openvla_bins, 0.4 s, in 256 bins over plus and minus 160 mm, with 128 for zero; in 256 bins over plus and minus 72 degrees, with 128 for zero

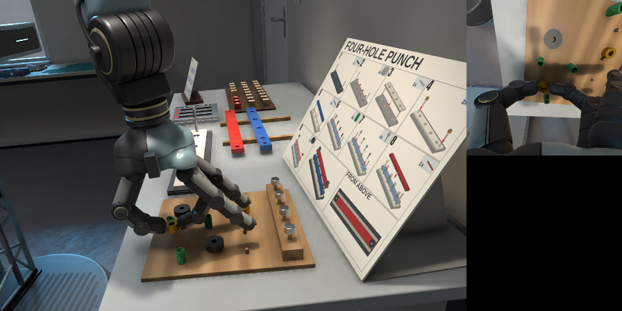R -94 113 559, 12 91 40, 98 -17 8, 16, tips 0 -22 158, 30 118 162, 0 17 160, -30 115 165. Base. Camera 360, -8 -91 -40

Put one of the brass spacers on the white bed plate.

127 127 128 128 128 128 22 128 128 128 128 127 129 128 128 128 128 128 128 128 128 128
